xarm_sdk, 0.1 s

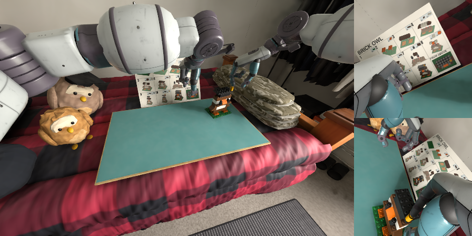R 764 -409 207, 0 0 -100, 52 86 0, 11, tips 21 35 153, 23 79 154, 9 54 92. L 747 -145 207, 1 0 -100, -98 -22 -1, 38, tips 22 -18 143, 22 -98 145, 9 -54 93. Camera 262 -13 482, 73 -12 -68, -16 -99 0
right.set_servo_cartesian([764.0, -408.9, 206.8, -179.9, 0.0, 148.9])
right.set_gripper_position(78)
right.move_thumb(21.0, 35.4, 153.0)
right.move_index(23.4, 79.0, 153.8)
right.move_middle(8.9, 54.2, 92.4)
left.set_servo_cartesian([747.2, -144.9, 207.5, -179.6, 0.0, -77.4])
left.set_gripper_position(269)
left.move_thumb(22.2, -18.3, 143.0)
left.move_index(22.4, -98.4, 144.9)
left.move_middle(8.8, -54.2, 92.6)

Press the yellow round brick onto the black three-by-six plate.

right.set_servo_cartesian([763.9, -409.6, 200.6, -179.6, -0.1, 148.9])
right.set_gripper_position(95)
right.move_thumb(21.2, 35.9, 153.0)
right.move_index(22.4, 83.2, 155.3)
right.move_middle(8.0, 54.0, 92.3)
left.set_servo_cartesian([747.8, -145.1, 206.9, -179.6, 0.0, -77.4])
left.move_thumb(21.8, -18.7, 143.3)
left.move_index(22.3, -98.6, 145.1)
left.move_middle(8.8, -54.2, 92.3)
